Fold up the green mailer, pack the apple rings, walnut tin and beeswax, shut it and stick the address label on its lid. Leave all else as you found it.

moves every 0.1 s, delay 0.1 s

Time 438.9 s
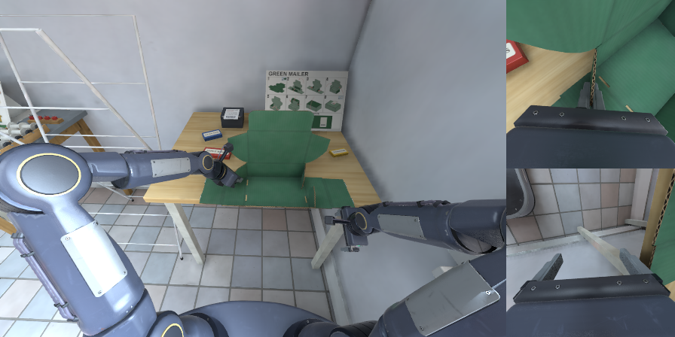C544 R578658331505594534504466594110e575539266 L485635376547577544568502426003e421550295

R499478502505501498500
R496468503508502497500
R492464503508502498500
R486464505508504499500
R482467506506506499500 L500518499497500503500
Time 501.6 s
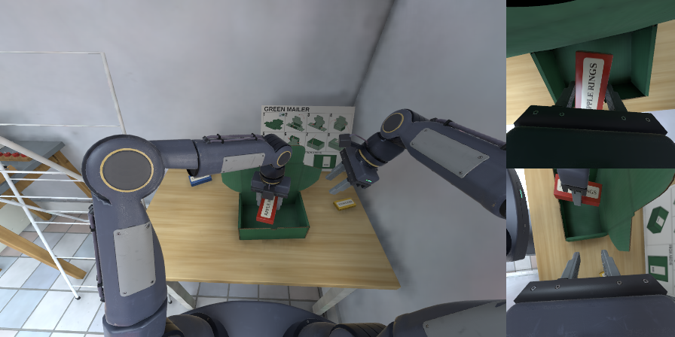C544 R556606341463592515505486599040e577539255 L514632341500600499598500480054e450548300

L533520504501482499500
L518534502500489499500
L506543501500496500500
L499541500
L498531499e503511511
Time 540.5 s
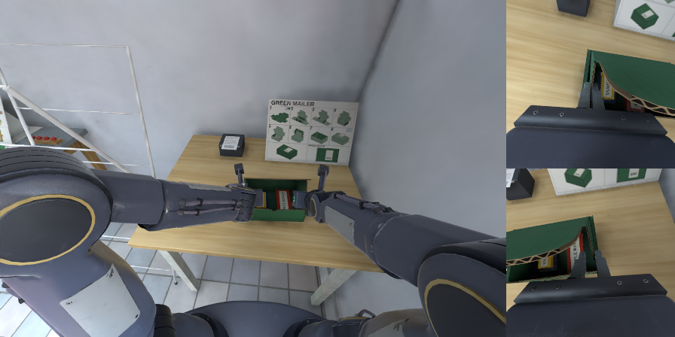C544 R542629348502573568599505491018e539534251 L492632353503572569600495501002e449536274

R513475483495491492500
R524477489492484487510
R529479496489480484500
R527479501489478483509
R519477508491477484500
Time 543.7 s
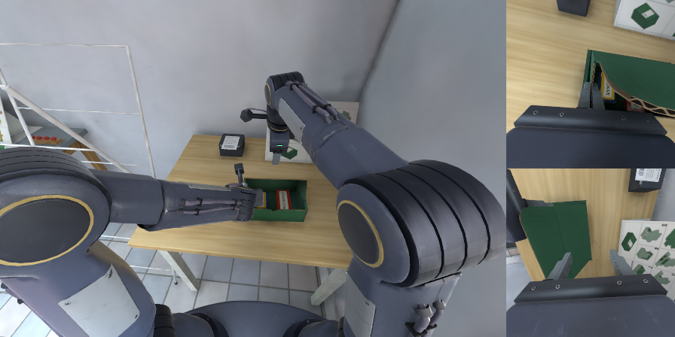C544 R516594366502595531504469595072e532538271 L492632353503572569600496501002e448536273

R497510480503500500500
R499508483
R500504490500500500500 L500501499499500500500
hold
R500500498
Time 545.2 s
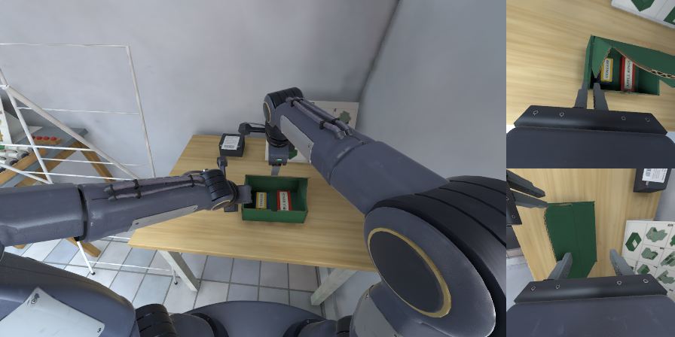C544 R515598359502594534504466594072e536536263 L487625343517583553598482495010e429536264

L486504494479510485500
L489505494480509482497
L496504497486505477500
L502505500492500473500
L505505503496497472500
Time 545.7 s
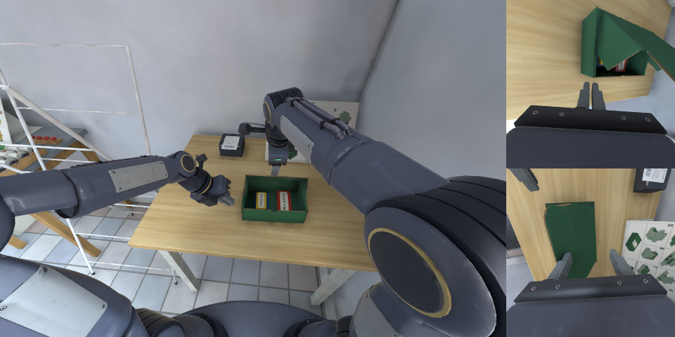C544 R515598358502594534504466594072e536536263 L480627341548586518588453492004e424539269

L507505504496496471495
L507504505496495471500
L507504505497495473500
L507504505498495475500
L509504505498496481500
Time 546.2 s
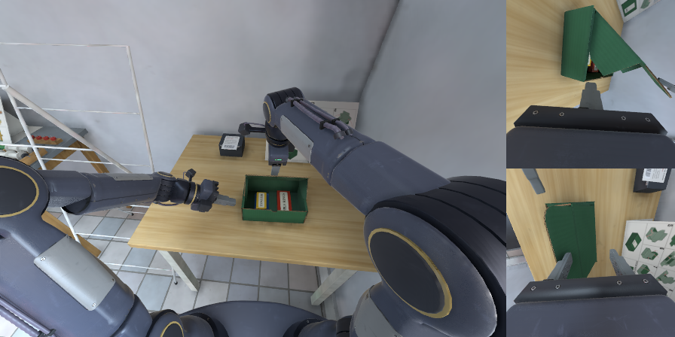C544 R515598358502594534504466594072e536536263 L483630343585550516550413504000e418545282

L513505504499498490500
L517507503
L519508502
L517508502
L512508502
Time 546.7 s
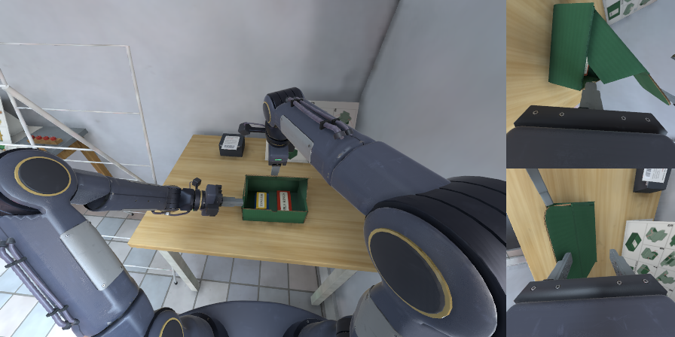C544 R515598358502594534504466594072e536536263 L490634346592534518534406507000e416551292

L507507501
L504504499
hold
hold
R500505491 L501500499500500500500
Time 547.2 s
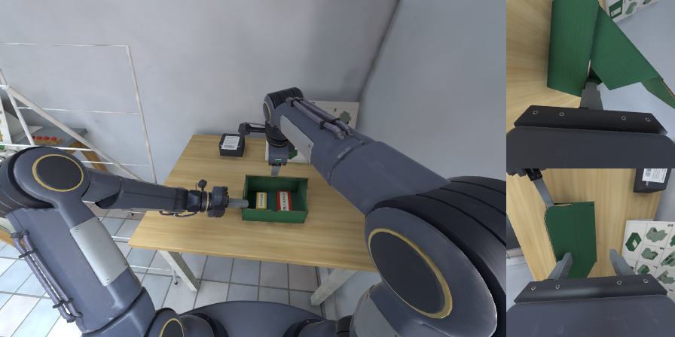C544 R515598358502594534504466594072e536536263 L493637347592534519534406507000e416553296

R499510483500501500500
R499515478500502500500
R499517480
R499522482
R500525486e498500494
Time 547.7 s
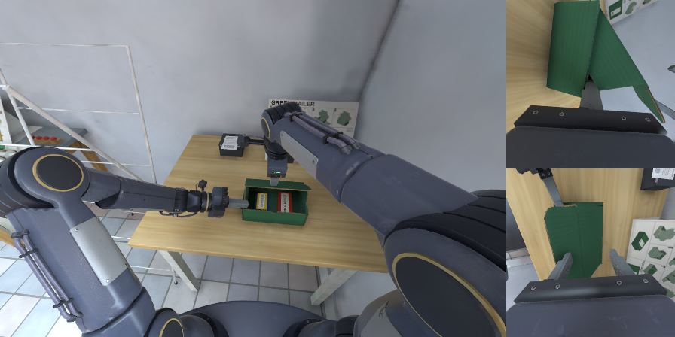C544 R514604351503594534505466594072e538535258 L493637347592534519533406506000e416553296

R500528492499500500500
R501529498498500500500
R501528505496500500500
R501527509493500500500
R502523514490500501500
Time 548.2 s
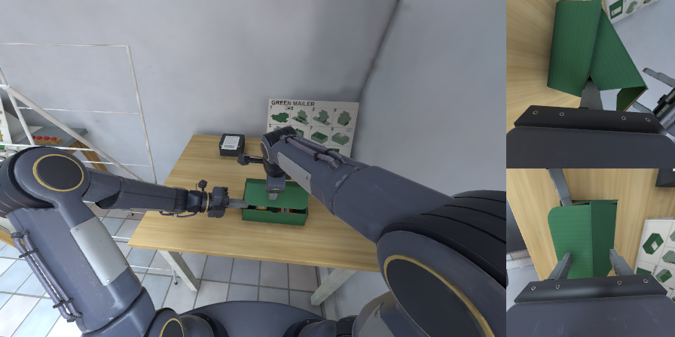C544 R514617349502595532506468595072e535535260 L493637347592534518534406507000e416553296

R502520516488500501500
R502516516488500501500
R502512514488500501500
R501506509492500501500
R501503504
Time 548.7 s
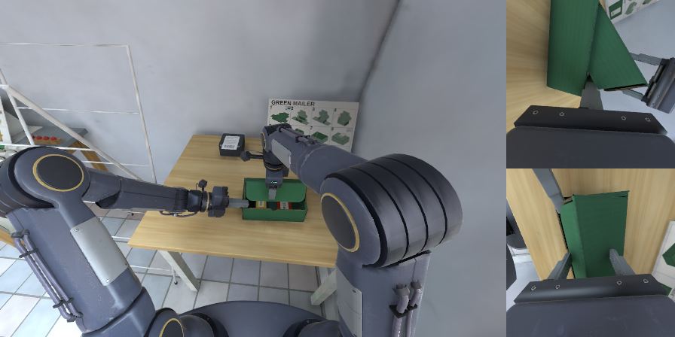C544 R515626356501599511506489599073e530541277 L494637347592534519534406507000e416553296

hold
hold
L495494500500499500500
L489490501500498501500
L486490502499498507500
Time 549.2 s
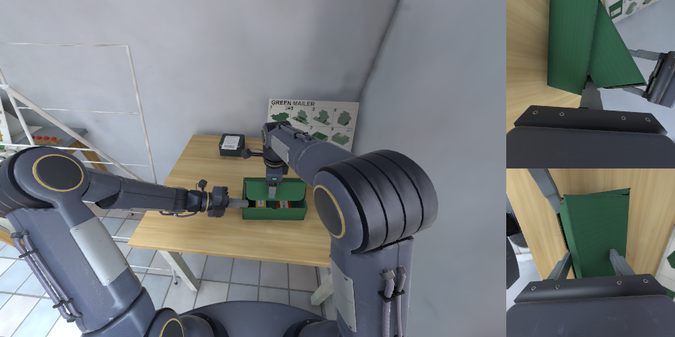C544 R515626357501600508506492599073e529542280 L493636347592534519534406507000e416553295

L488494503497499514500
L493498506495500520500
L497502510494500525500
L500504511494499527500
L500504510495499526500
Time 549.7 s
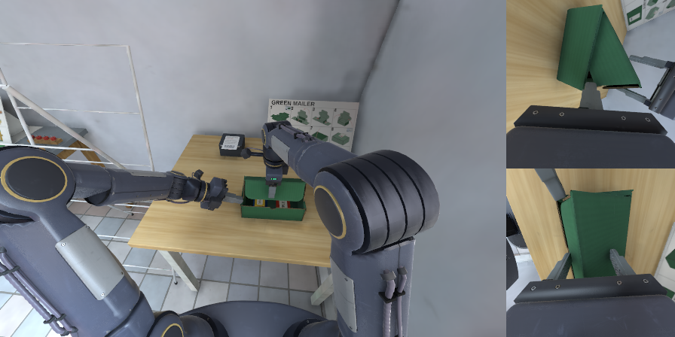C544 R515626357501600509506491599074e530542280 L488635350579559517557419513000e422546287

L500506508496499520500
L500509505498500513500
R502505501500498500500 L500512502499500506500
R503510503501496500500 L500514499
R503514502503496500500 L500515499
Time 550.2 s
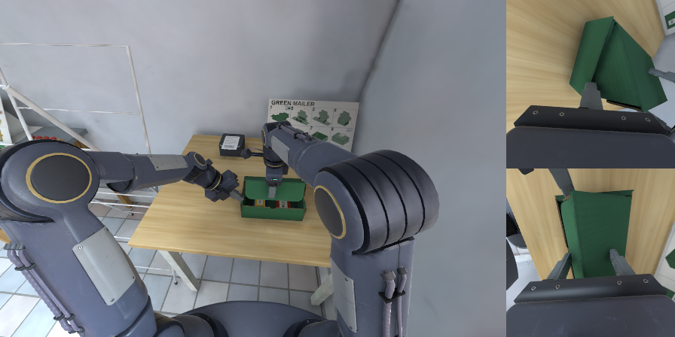C544 R515627358501600510505490599074e529542280 L488638353558581513579441517000e432543288

R503515499505498499500
R502514496505499499500e496498491
R502512494505500499500
hold
R502505498
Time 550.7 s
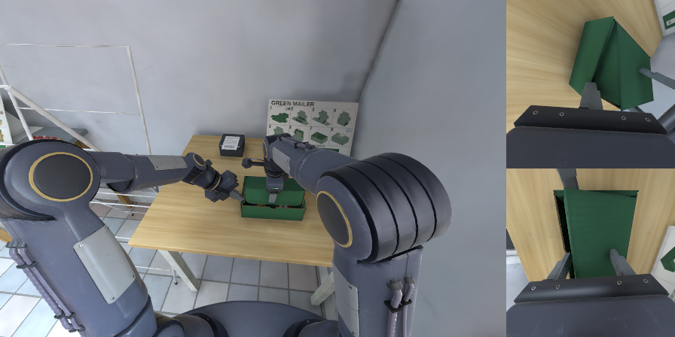C544 R515632357500598519502481598074e529541277 L488638354559579513578439517000e431543289

R502503499498500500497
hold
hold
R502503499498500499500
hold
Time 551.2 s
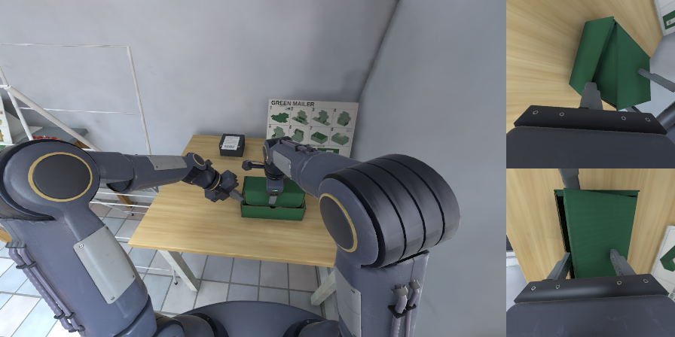C544 R515632357500598521502479598074e530541276 L488638354559579513577439517000e431543289

hold
hold
R501505493495503499507
R500508487493506499500
R500512485494505500500
R500515486
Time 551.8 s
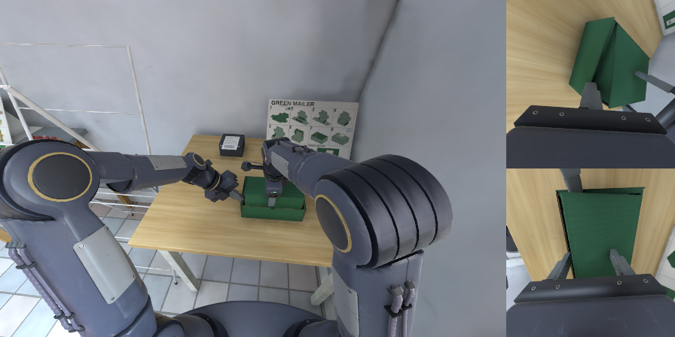C544 R515634354501599517507483598074e528541276 L488638354559579513577439517000e431543289

R500516488
R500515491
R500512495
R500510497
R500506500
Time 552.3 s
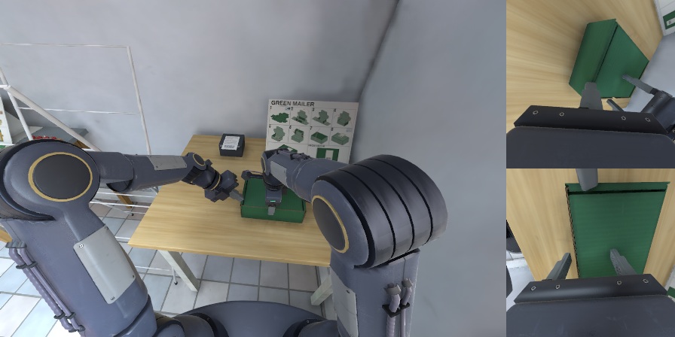C544 R515640350501599515508485599080e528541277 L488638354559579513578439517000e431543289

hold
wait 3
R500495501
R502485502498500501489 L500513500
R509478507497500505500 L500507503500504503500
R518477512497500509472e525496506 L499501506501509503500
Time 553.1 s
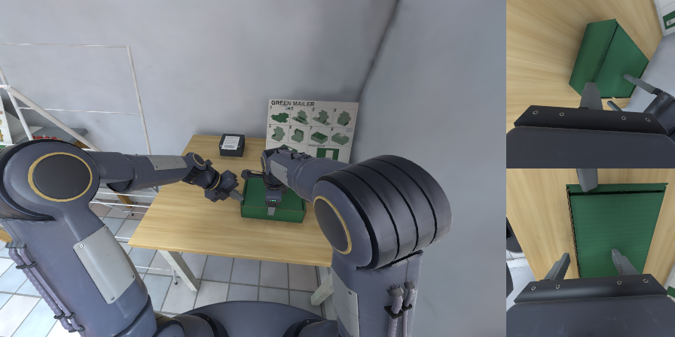C544 R515638350501599515508485599081e529541276 L488638354559579513578439517000e431543289

R526481517496500513500e531499512 L499497508505513504500
R531484519496500516470e534502518 L499494504509517505500
R533485519496501517500 L499494501513521506500
R532485519496501517489 L498495500515524506510
R526488517497501514500 L497496501516525507507
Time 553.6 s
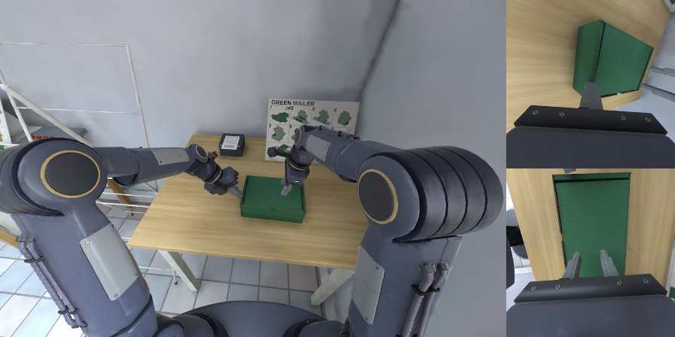C544 R526629357481598508510493599037e544540281 L487636356556582507583444496000e432544290

R519492512498500510500 L497496501516525507500
R510496505499500506500 L497496501516524507500
R503499501 L497497501515524506500
L497497502516524506504
L497497502516524506500e501498498
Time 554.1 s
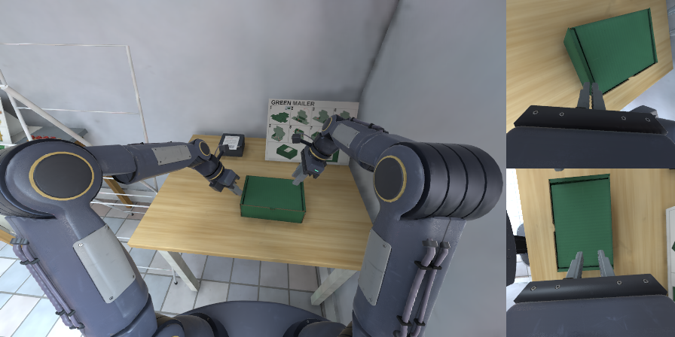C544 R536624364463593505511500599028e552543287 L485634357549587508573465441004e431544289

L498496502516524507500
L498496502516524507505
L498496502516524507500
R500499499 L497497502516524507500
L497497502516524506500
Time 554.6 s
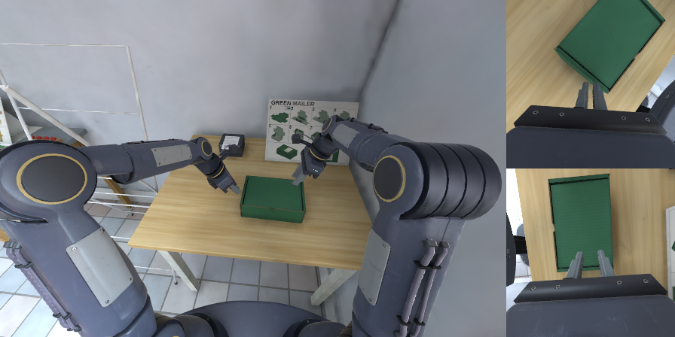C544 R536625364463593505512500599028e552543288 L484633358543589513542494409008e430543287

L497497502516524507505
L495497504517521509500
L492496507519517511506
L488498511521512513500
L485500517523507514503
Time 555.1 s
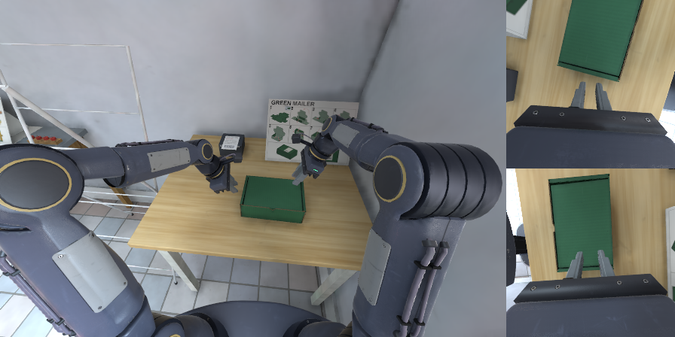C544 R536625364463593505512500599028e552543287 L481631361537590525502526404019e428542284

L484502531525502511500
L483503544525498506500
L483505552524497502500
L484505555524497500505
L484505555523496500500
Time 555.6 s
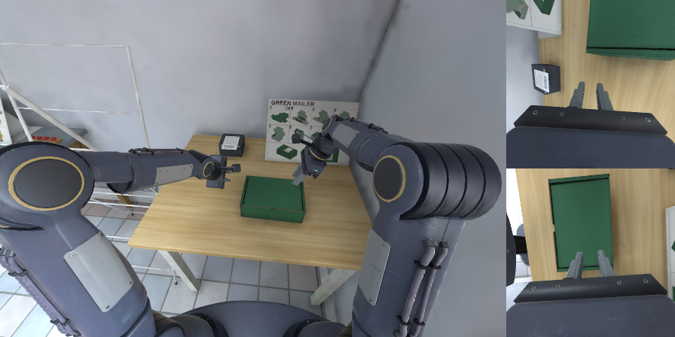C544 R536625364463593505512500599028e552543288 L473633379524576560491563423022e433542286

L484504556523496500500
L484503556524496500500
L484503553523497500503e532528540
L487503544521503498500
L488504533518510495500
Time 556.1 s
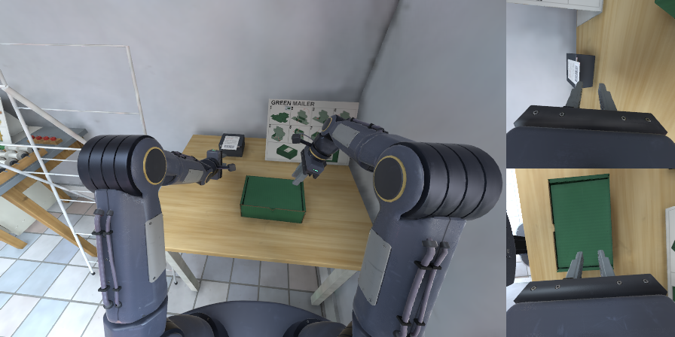C544 R536625364463593505512500599028e552543287 L466635408521546586494589454030e450551304

L491504524516518492500
L494504517513522491500
L494504511511521491500
L496503507508517493500
L497502503505510496500
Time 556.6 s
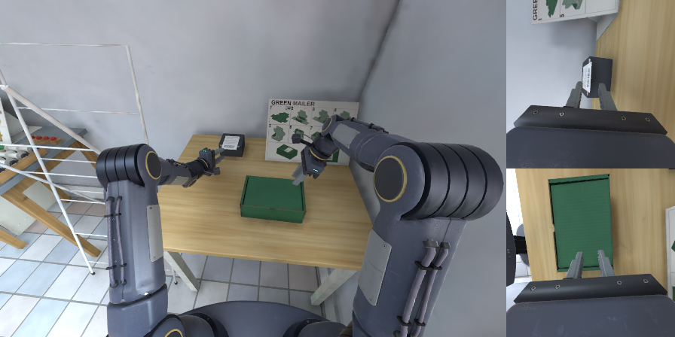C544 R536625364463593505512500599028e552543287 L462637420550519584496598480030e434568318

hold
L500499499
hold
hold
hold
L505500506
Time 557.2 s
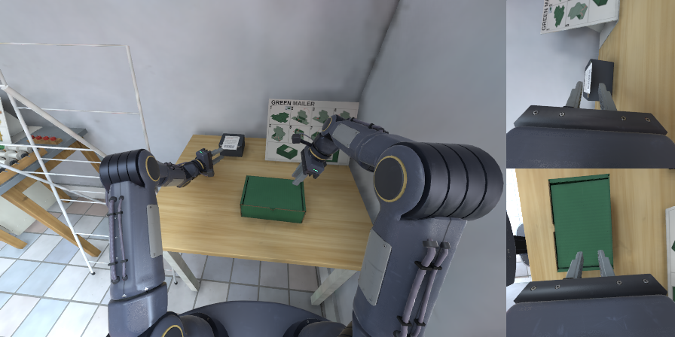C544 R536625364463593505512500599028e552543287 L462638421558513580498599485030e431572321

L509501513501500500500
L511501516
L510501515501500500500
L509500512501500500500
L508499511
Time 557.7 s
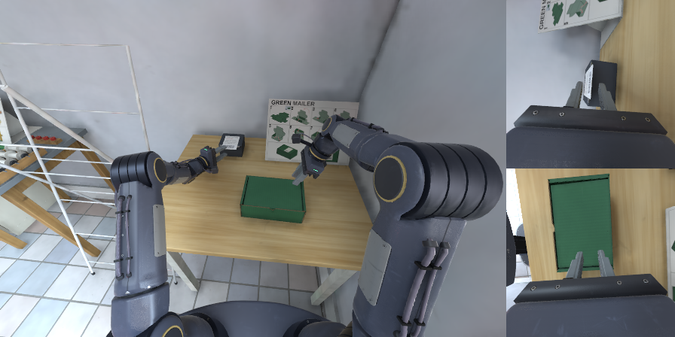C544 R536625364463593505512500599028e552543287 L465639428558512580498599486030e434576324

L507499511
L507499510
L504499506
hold
hold
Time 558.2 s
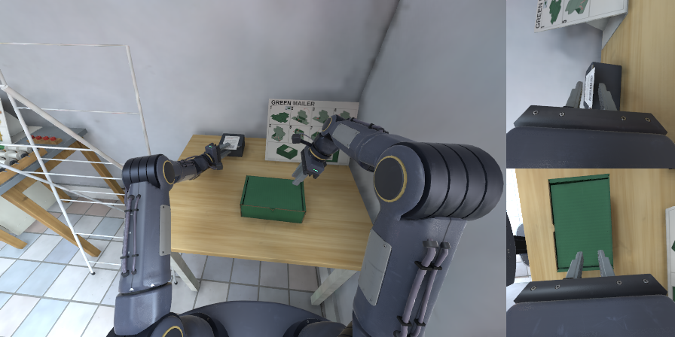C544 R536625364463593505512500599028e552543287 L469639433559512580498599486030e436580326

L500499499500500500470
L500499499
hold
hold
hold
hold
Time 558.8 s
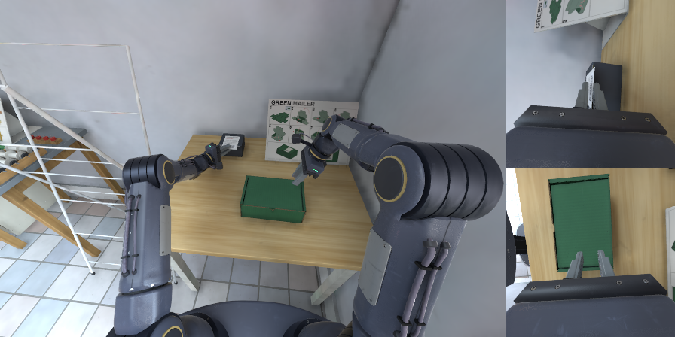C544 R536625364463593505512500599028e552543287 L469639433559512580498599486002e436580326

hold
hold
hold
hold
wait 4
L500494500496500500500
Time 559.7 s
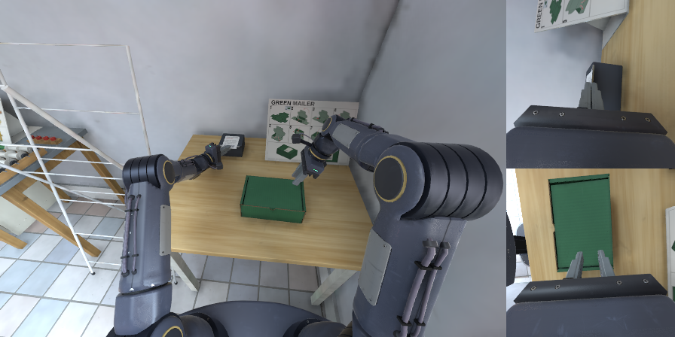C544 R536625364463593505512500599028e552543287 L469639433559512580498599486000e436580326

L500487501492500501500
L501479502490500501500
L501477503489500501500
L500473503489500501500
L501469503489500501500
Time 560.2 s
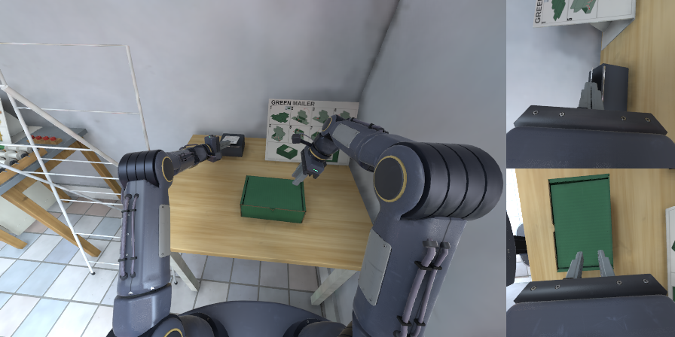C544 R536625364463593505512500599028e552543287 L469631434558525577497596471000e438574323

L505465498490500501500
L510464490491500501500
L518475474494500501500
L526488461
L529496454499501500500
